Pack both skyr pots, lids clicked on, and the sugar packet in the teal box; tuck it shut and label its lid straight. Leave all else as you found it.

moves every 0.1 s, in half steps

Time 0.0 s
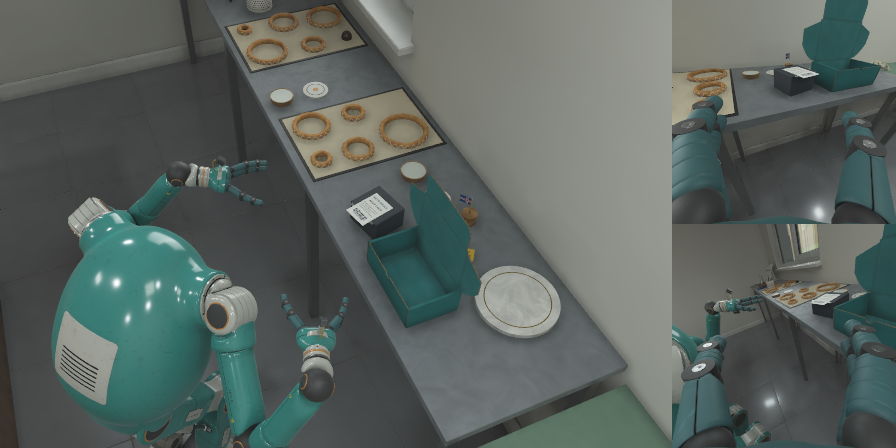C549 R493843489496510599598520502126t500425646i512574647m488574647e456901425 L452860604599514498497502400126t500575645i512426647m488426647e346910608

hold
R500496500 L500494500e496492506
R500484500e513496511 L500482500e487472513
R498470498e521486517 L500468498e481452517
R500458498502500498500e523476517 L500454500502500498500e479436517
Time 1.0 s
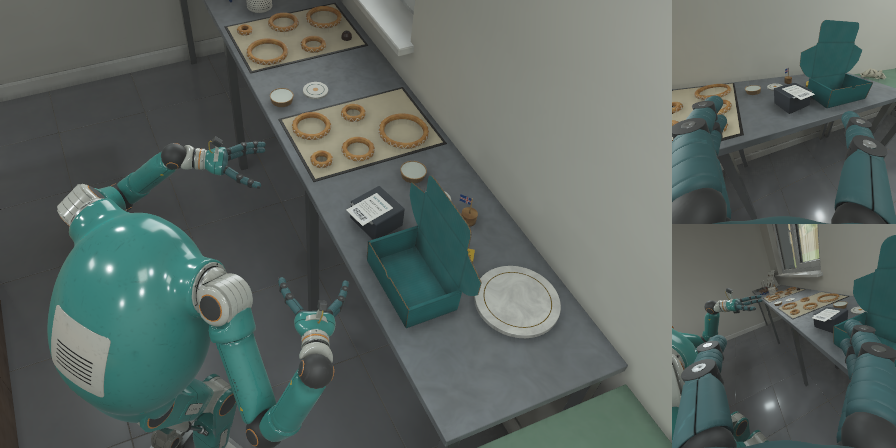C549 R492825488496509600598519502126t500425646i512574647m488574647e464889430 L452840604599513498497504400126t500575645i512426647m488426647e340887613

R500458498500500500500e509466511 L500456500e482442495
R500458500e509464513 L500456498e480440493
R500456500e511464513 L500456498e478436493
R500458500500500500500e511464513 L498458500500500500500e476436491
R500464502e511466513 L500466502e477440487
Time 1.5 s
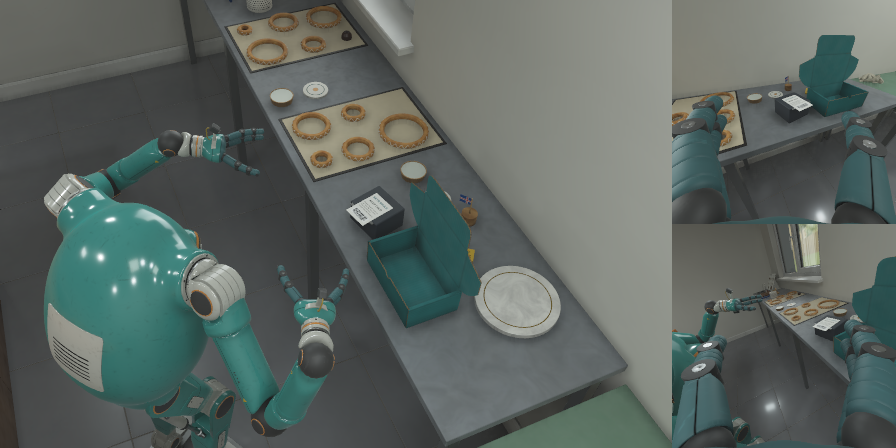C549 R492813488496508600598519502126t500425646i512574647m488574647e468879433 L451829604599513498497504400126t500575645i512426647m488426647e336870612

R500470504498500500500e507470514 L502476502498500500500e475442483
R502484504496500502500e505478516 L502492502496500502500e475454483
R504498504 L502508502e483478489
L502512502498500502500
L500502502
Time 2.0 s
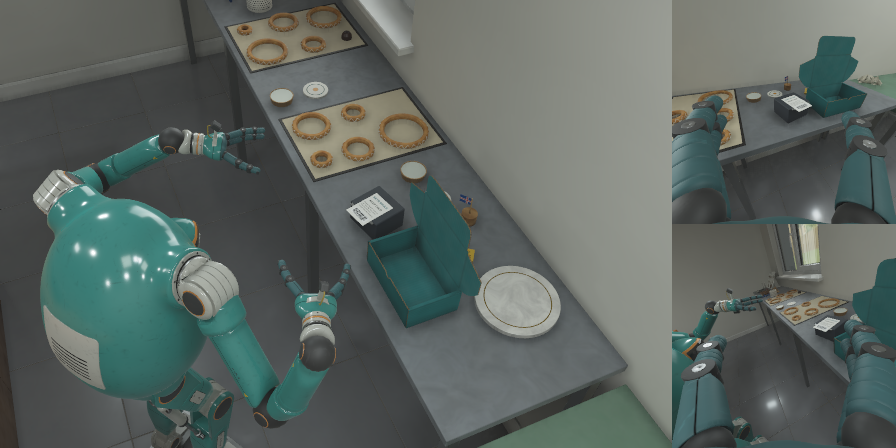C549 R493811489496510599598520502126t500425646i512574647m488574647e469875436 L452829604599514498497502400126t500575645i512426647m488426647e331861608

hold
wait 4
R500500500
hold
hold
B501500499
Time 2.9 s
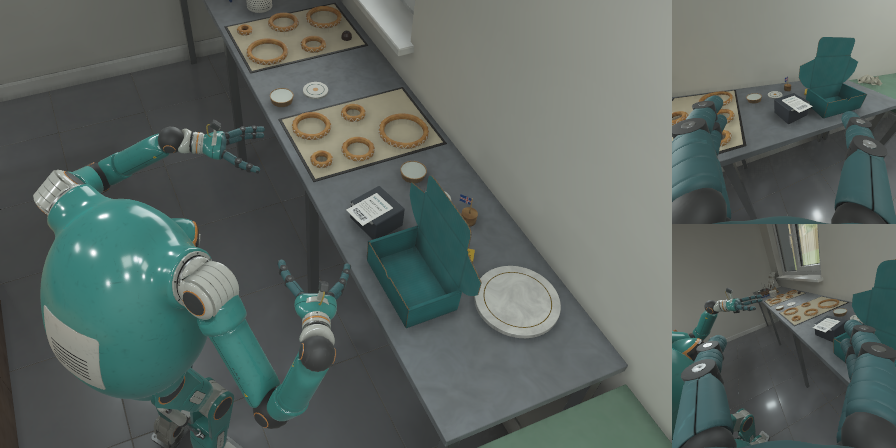C549 R493810489496510599598520502126t500425646i512574647m488574647e469875436 L452828604599514498497502400126t500575645i512426647m488426647e331861609

B506502497
B515506492
B526510486
B536513481
B544515476
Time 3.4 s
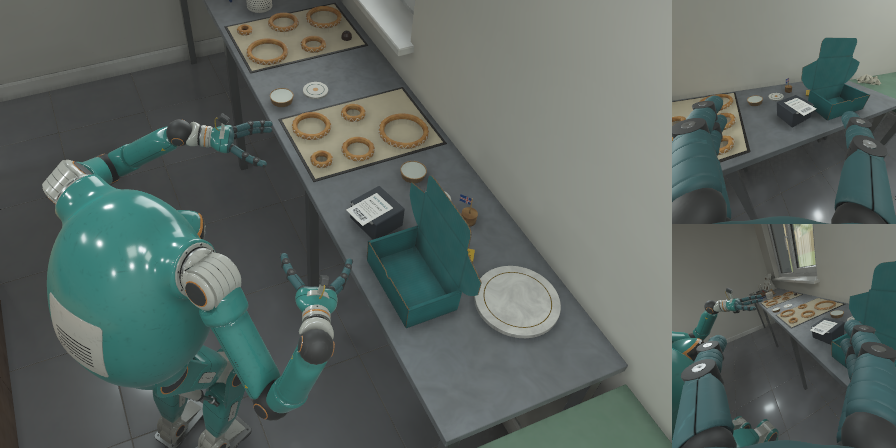C549 R495810494500510600598519498126t500425646i512574647m488574647e469875443 L458828612599514494494503400126t500575645i512426647m488426647e337861621

B551517473
B556519470
B560520467
B563521465
B565522465
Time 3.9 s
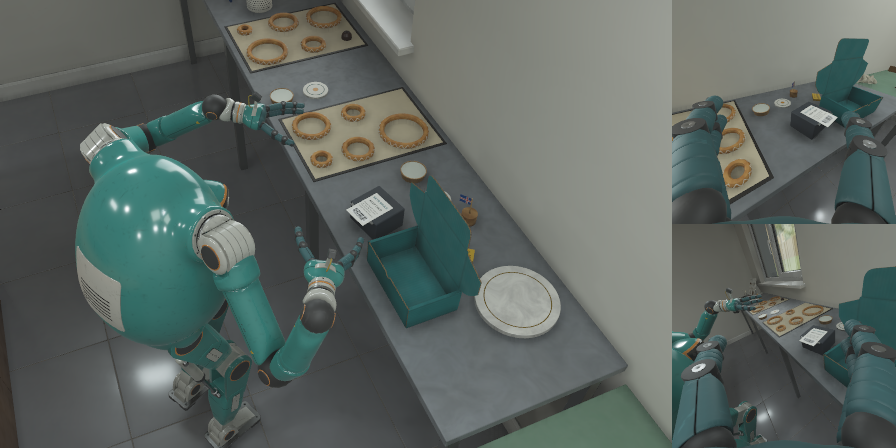C549 R502810513512510599597519486126t500425646i512574647m488574647e470875464 L479828633597514483482502402126t500575645i512426647m488426647e361861657

B564522466
B562521467
B559519468
B554518471
B547516474
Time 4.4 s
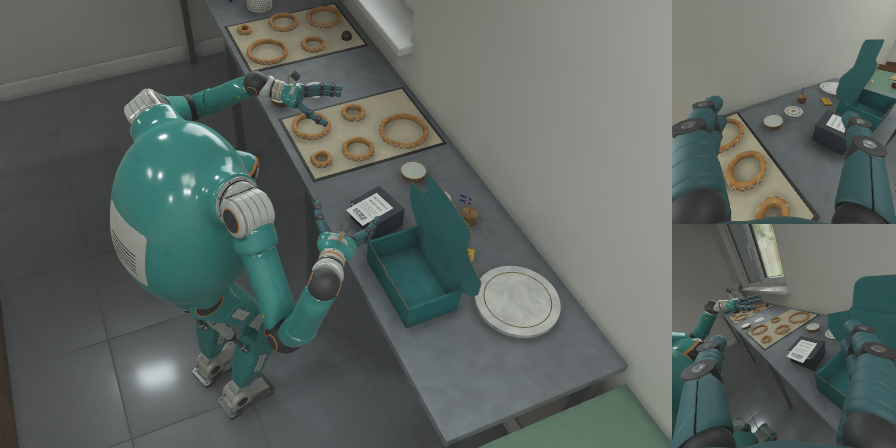C549 R513810532524510597595520475126t500425646i512574647m488574647e475875487 L505828654595514471470502405126t500575645i512426647m488426647e390861691

B538513479
L496498496 B530510483
B521508489
B511504494
hold
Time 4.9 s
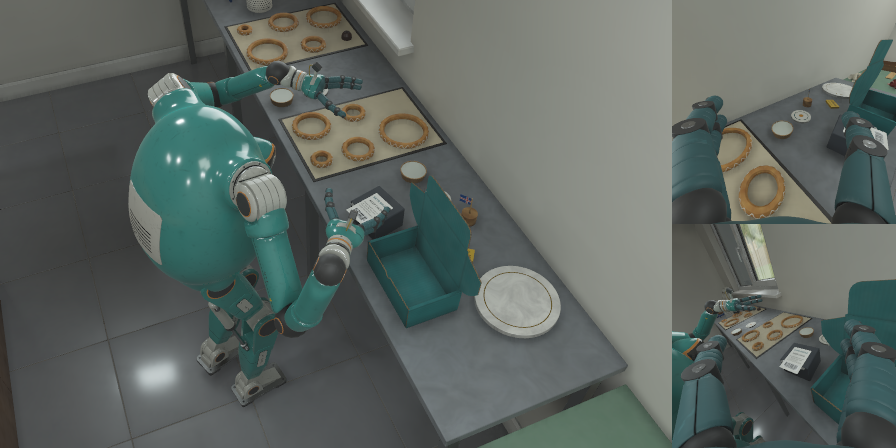C549 R518810540529510595593520469126t500425646i512574647m488574647e478875497 L517828662593514465465502406126t500575645i512426647m488426647e404861705

hold
hold
hold
hold
hold
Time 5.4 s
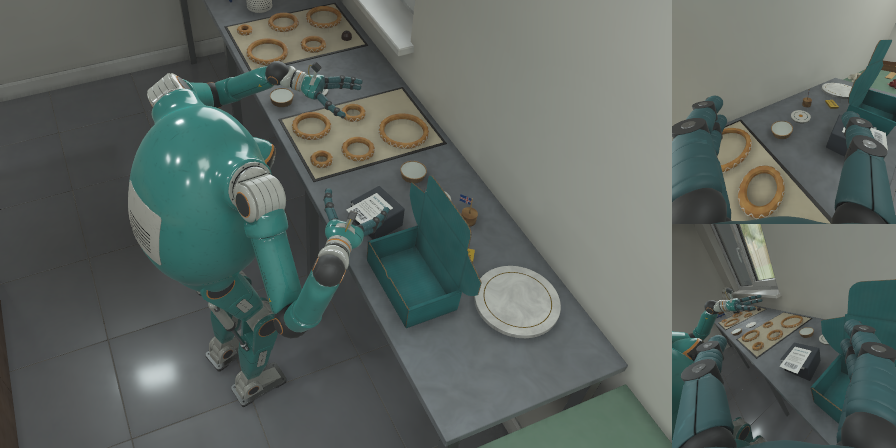C549 R518810539529510595593520470126t500425646i512574647m488574647e478875496 L517828661593514466465502406126t500575645i512426647m488426647e404861705

hold
L493508518497494510500t500496500i500504500m500504500
L488518541493486520500t500495500i500505500m500505500
L481526565490476532500t500495500i500505500m500505500
L476532581488472539500t500497501i500502501m500502501
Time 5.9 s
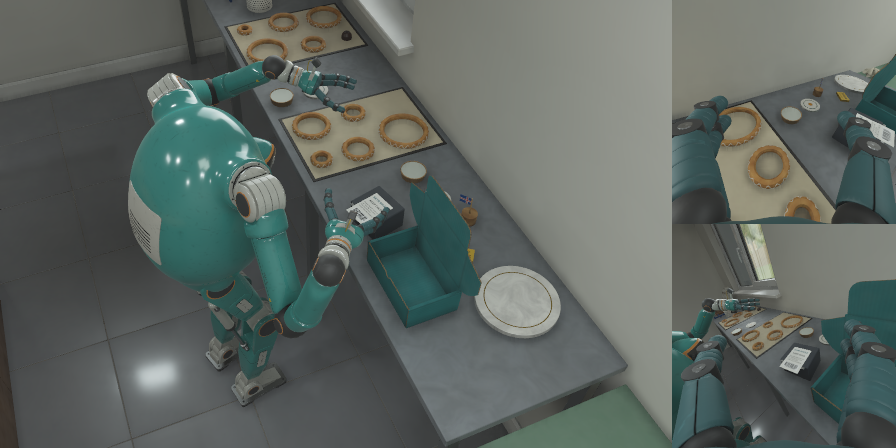C549 R518810539529510595593520470126t500425646i512574647m488574647e478875496 L514832670593525474474494403122t500570646i512431647m488431647e401859707

L473536593486468545500t500490503i500508502m500508502
L473540599485466547500t500498501i500502501m500502501
L473540599485466547500t500494501i500506501m500506501
L475538599485466547500t500505498i500496499m500496499
L475540597485466549500t500499500i500501500m500501500
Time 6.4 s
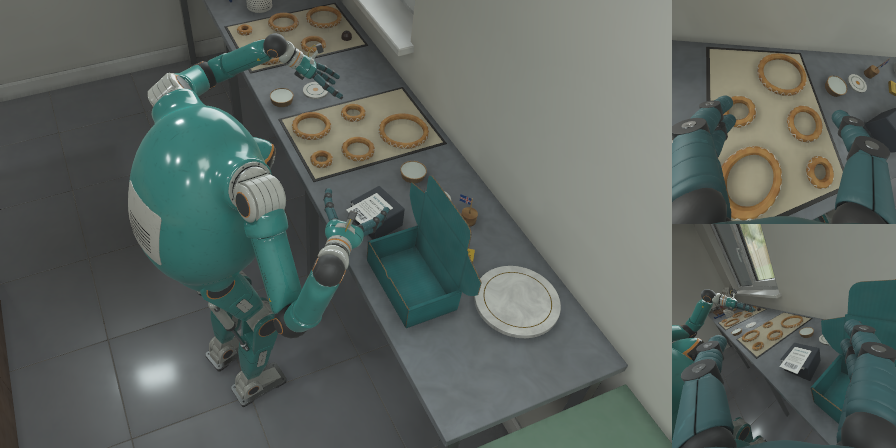C549 R518810539529510595593519470126t500425646i512574647m488574647e478875496 L506844699576565497515477404114t500566647i512435648m488435648e399847715

L475540599485466549500t500505498i500496498m500496498e521456517
L475540599487466547500e527460511
L477542599487466547500i500497499m500497499e534460510
L477542599485466547500e542458508
L477544599485466549500e550458505
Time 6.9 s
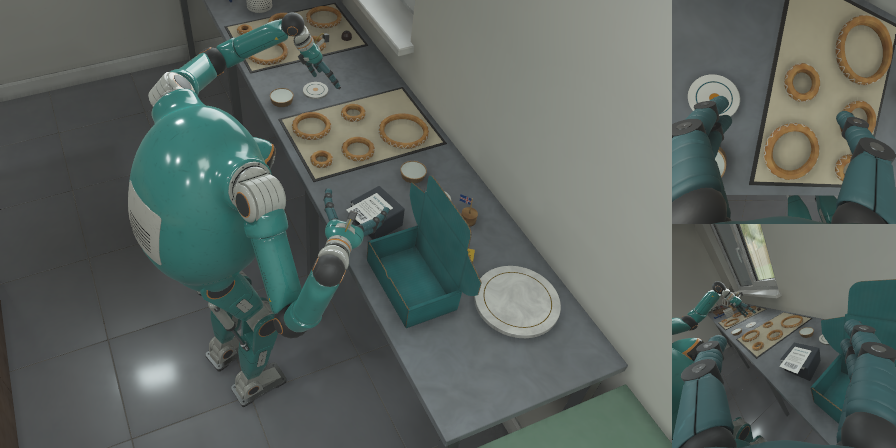C549 R518810539529510595593520469126t500425646i512574647m488574647e478875497 L499856726540591505554481418120t500569645i512432647m488432647e406836718

L479542599487466547500e558456499
L479544595488466545500e567458492
L482554583488470539500
L484562571490476534500
L489558548495484522500
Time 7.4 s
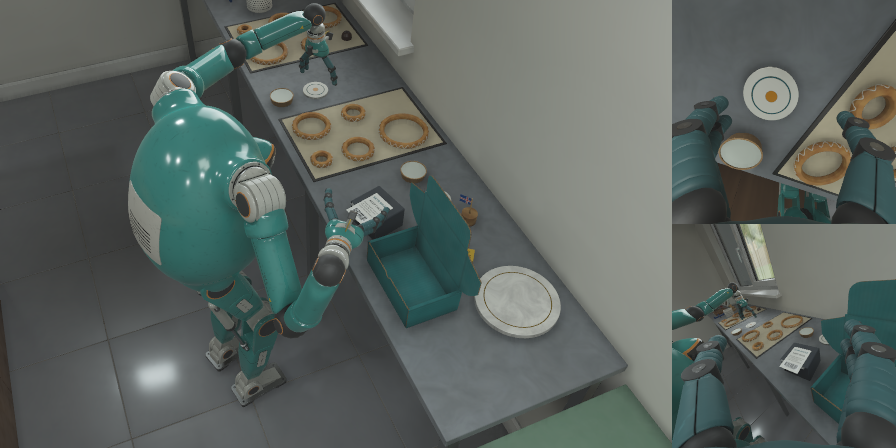C549 R518810539529510595593520469126t500425646i512574647m488574647e478875496 L493869749503600500578497437120t500569645i512432647m488432647e424826715

L495546524499492512500
L497530510
L500514504
hold
L500502500500500500500
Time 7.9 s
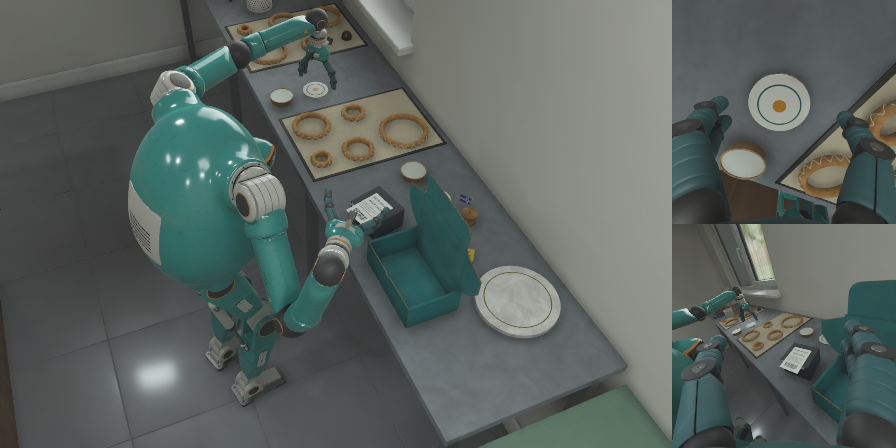C549 R518810539529510595593519470126t500425646i512574647m488574647e478875496 L492875751500600500579500439120t500569645i512432647m488432647e428826713

hold
hold
L494514498t500496500i500502500m500502500
L490530495t500494500i500511500m500511500
L488536497
L492534498502500502500t500497500i500504500m500504500
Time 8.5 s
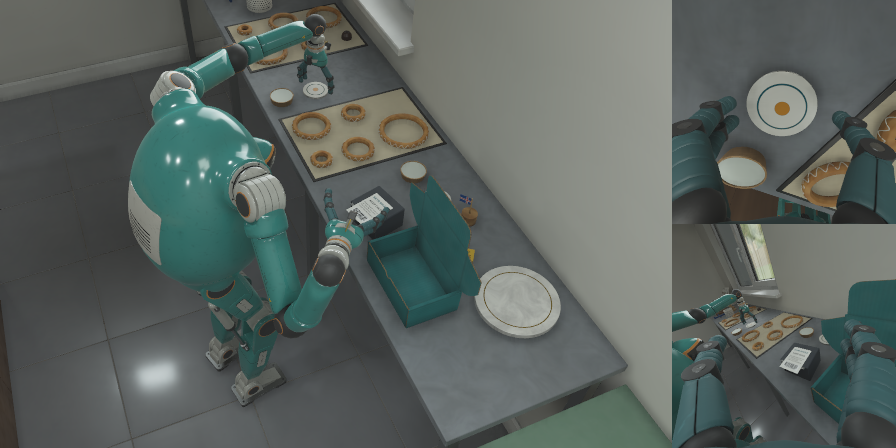C549 R518810539529510595593520470126t500425646i512574647m488574647e478875496 L490881750500600500579500439105t500564645i512441647m488441647e425829714

L496532500t500498500i500502500m500502500
L500530500500500500500
L500518500t500497500
Lt500499500
Lt500492501i500507501m500507501
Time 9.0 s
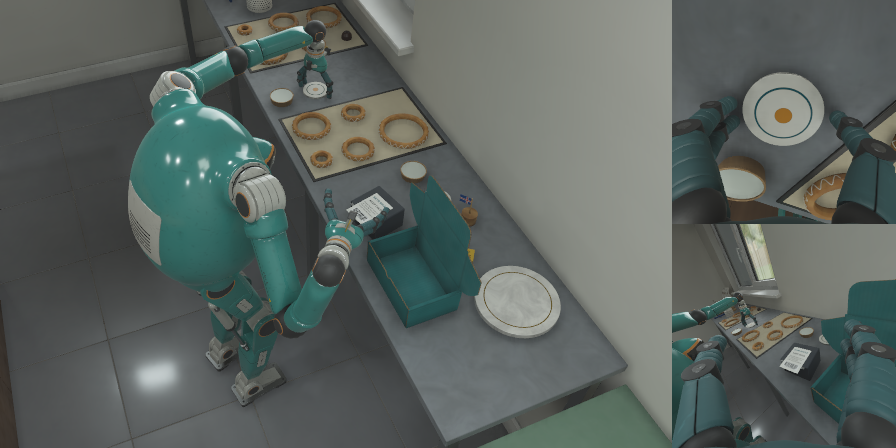C549 R518810539529510595593519470126t500425646i512574647m488574647e478875496 L490885750499600501579501439102t500561646i512441647m488441647e425831713

Lt500486501i500512501m500512501
hold
L500504500t500492501
L500504500t500496500i500505500m500505500
Lt500503500i500500499m500500499
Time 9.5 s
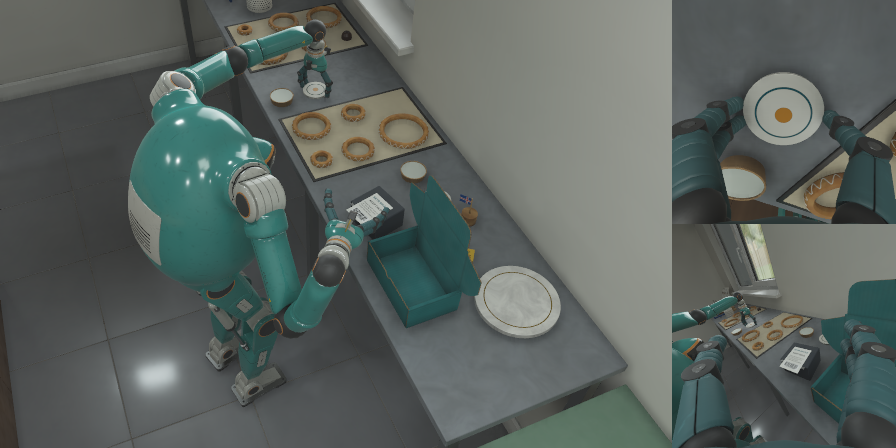C549 R518810539529510595593520470126t500425646i512574647m488574647e478875496 L490885750499600501579501439086t500552646i512449647m488449647e425831713

hold
Lt500500499i500502500m500502500
L500502500t500498499i500503500m500503500
hold
Li500504500m500504500
hold
Lt500498500
L502500498
L500488498
L498472498
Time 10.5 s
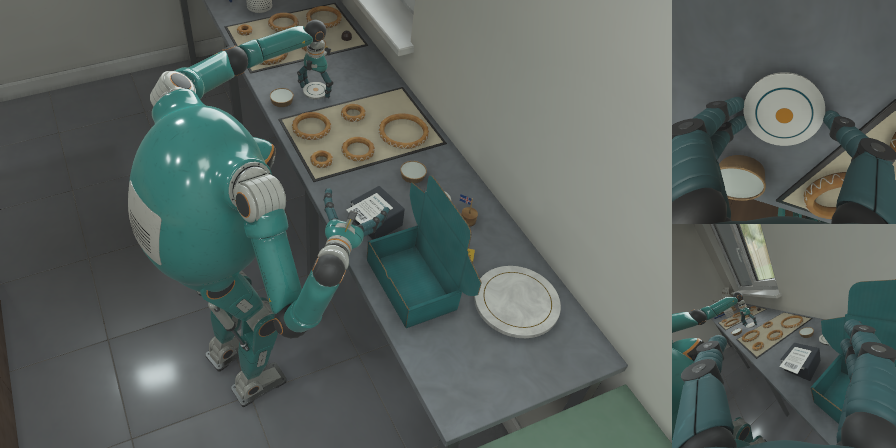C549 R518810539529510595593519470126t500425646i512574647m488574647e478875496 L490885750499600501579501439086t500553645i512450646m488450646e425831713

L494458498
L486456491
L467454478
L446456461e427500526
L429464448e402486533
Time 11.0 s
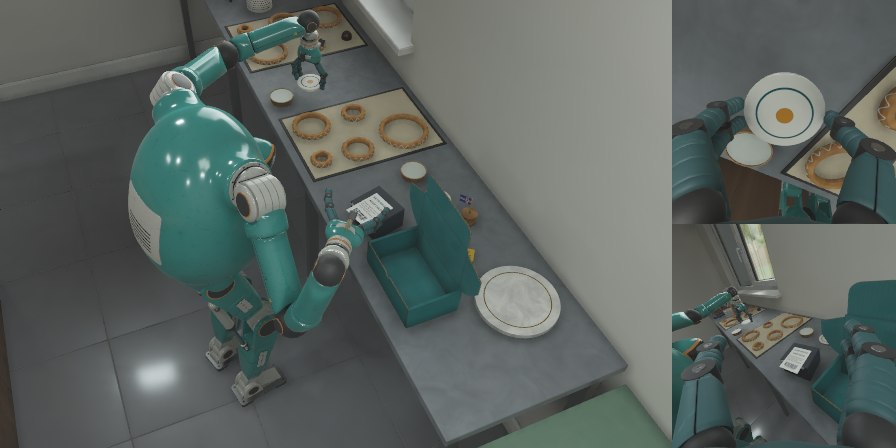C549 R518810539529510595593520470126t500425646i512574647m488574647e478875496 L485874746500600501579501439086t500553645i512450646m488450646e415829718

L419472440e390470530
L415478435498500500500e393460522
L415478435e399458515
L419482440e412468505
L429486446e426476500
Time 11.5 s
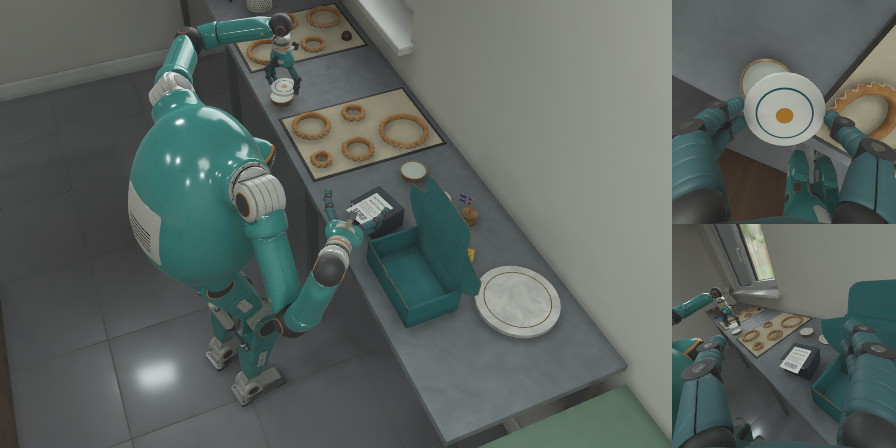C549 R518810539529510595593520470126t500425646i512574647m488574647e478875497 L461867729500600501579501439086t500553645i512450646m488450646e387820723

L448484459
L465494472
L483494487
L492498496
hold
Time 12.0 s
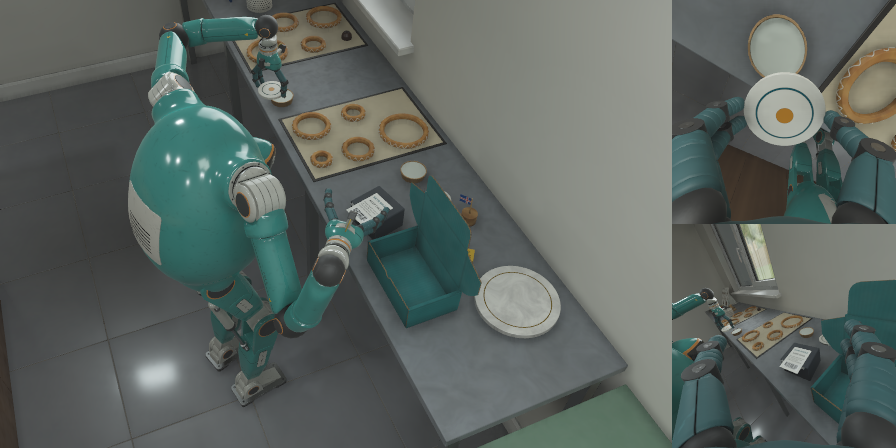C549 R518810539529510595593520470126t500425646i512574647m488574647e478875496 L453864722500600500579500439086t500553645i512450646m488450646e378816723

hold
hold
L509510517
L518520533
L525530549
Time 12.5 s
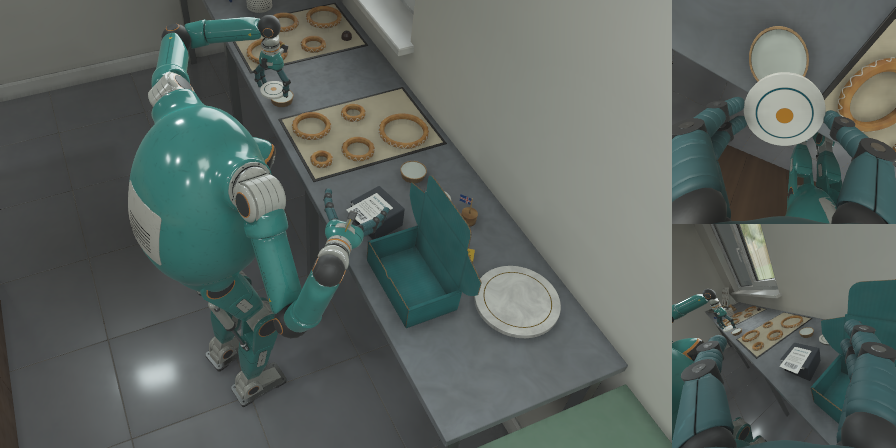C549 R518810539529510595593519470126t500425646i512574647m488574647e478875496 L454866726500600500579500439086t500553645i512450646m488450646e380818723

L527536558
L523540549
L516540533
L509534517
L502528506
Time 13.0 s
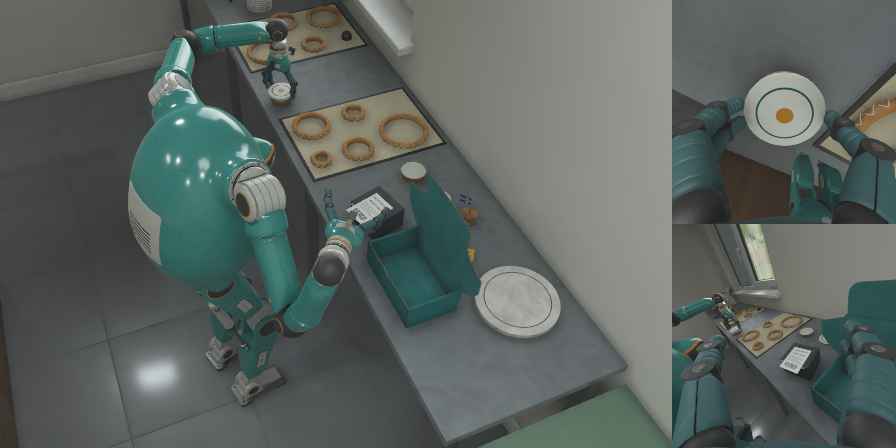C549 R518810539529510595593519470126t500425646i512574647m488574647e478875496 L460877736500600500579500439086t500553645i512450646m488450646e386823723

L500524500
L500520498
L500512500
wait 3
Lt500499500i500501500m500501500
Lt500499500i500500501m500499500
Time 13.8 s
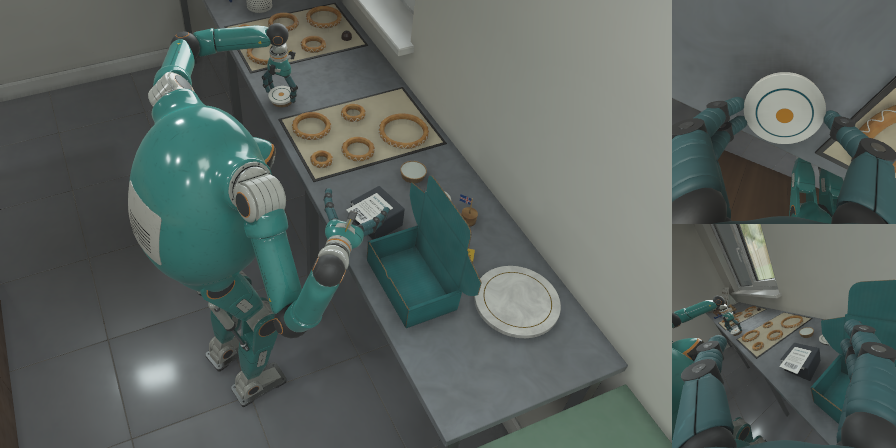C549 R518810539529510595593519470126t500425646i512574647m488574647e478875496 L460880736500600500579500439086t500553645i512450646m488450646e386825723

Lt500502500i500498500m500498500
Lt500503500i500497500m500497500
Lt500504500i500496500m500496500
Li500495500m500495500
hold
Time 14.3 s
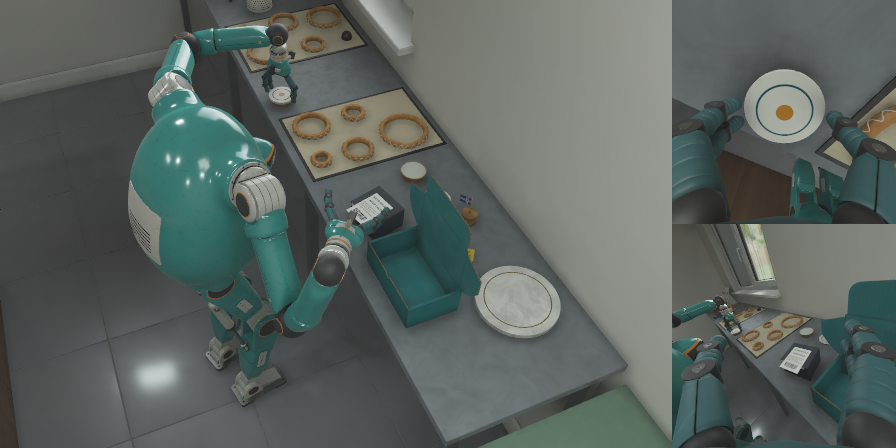C549 R518810539529510595593520470126t500425646i512574647m488574647e478875496 L460880736500600500579500439093t500557645i512446647m488447646e386825723

Li500498500m500498500
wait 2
L502498500
L502492498
L502486498
L502480500
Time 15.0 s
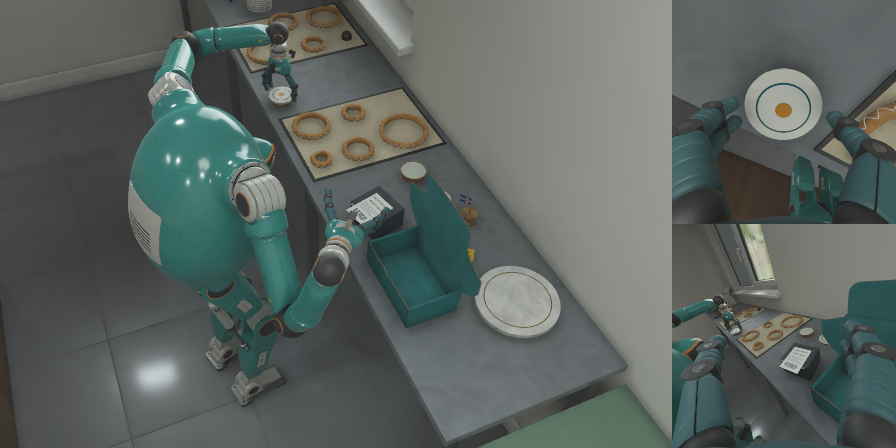C549 R518810539529510595593520470126t500425646i512574647m488574647e478875496 L460878736500600500579500439096t500558645i512444647m488444646e386824723

L502482500
L500488500
hold
L500498500
hold
hold
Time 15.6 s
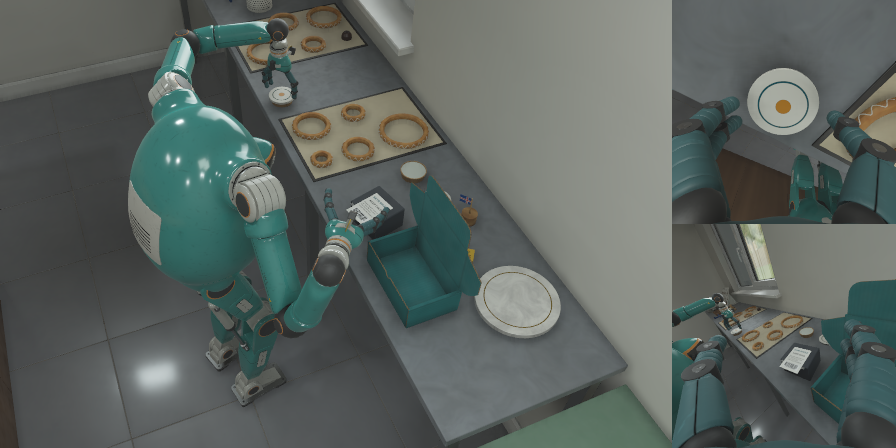C549 R518810539529510595593520470126t500425646i512574647m488574647e478875496 L460876736500600500579500439096t500558645i512444647m488444646e386823723

hold
L502502500t500490500i500509500m500509500
L504504502t500487500i500512500m500513500
L502504502i500512500m500512500
L500504502t500494500i500511500m500511500
L500506500t500497500i500505500m500505500
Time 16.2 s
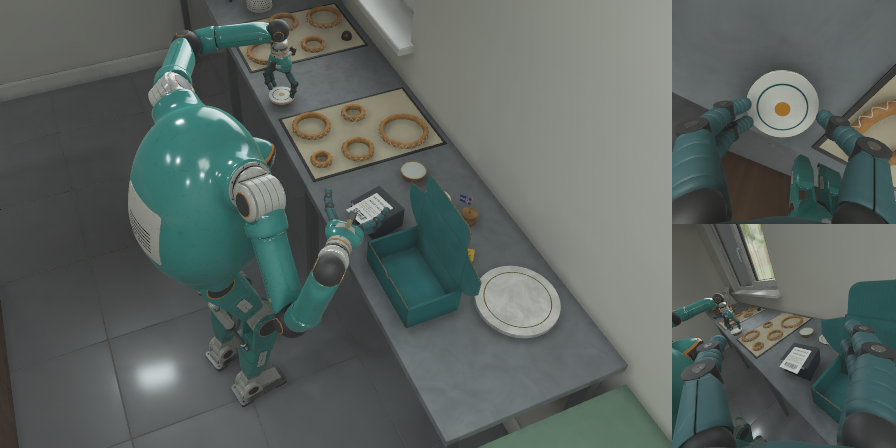C549 R518810539529510595593520470126t500425646i512574647m488574647e478875496 L460877737500600500579500439069t500545645i512458647m488459646e387823723

L500506500t500496500i500505500m500504500
L500508500t500503500i500502500m500502500
L500510502t500492499i500511499m500510499
L500516500t500497500i500502500m500502500
L500520500t500487499i500508499m500507499
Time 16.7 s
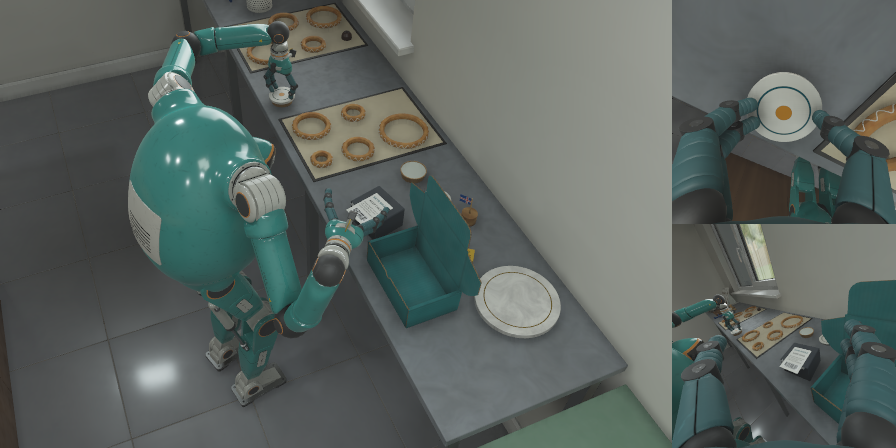C549 R518810539529510595593519470126t500425646i512574647m488574647e478875496 L460879737500600501579500439059t500540645i512463646m488464646e387824723

L500528498t500499501i500498501m500496501
L500532498i500498501m500496501
L498534500i500498501
L498534500m500496502
Li500498502m500496502
